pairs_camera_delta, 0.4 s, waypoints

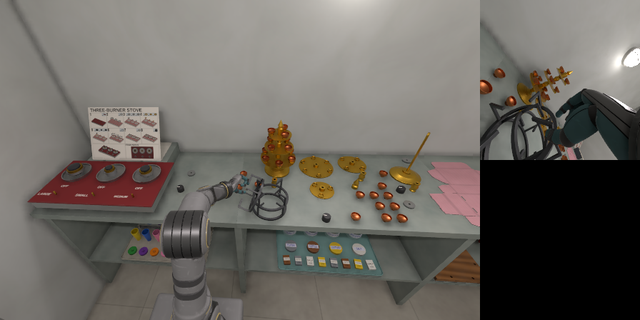R 24 115 903, 57 45 68, 39 -88 25, 15, tips 13 20 104, 13 59 105, 5 37 63. Base. Camera 1678, -4 -79 -61

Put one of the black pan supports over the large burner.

position x=+7 y=+5 z=+8 grip=-1 thumb thumb_x=+0 thumb_y=+0 thumb_z=+0 index index_x=+0 index_y=+0 index_z=+0 middle middle_x=+0 middle_y=+0 middle_z=+0 | base forward=+0 left=+0 turn_left=+0.0
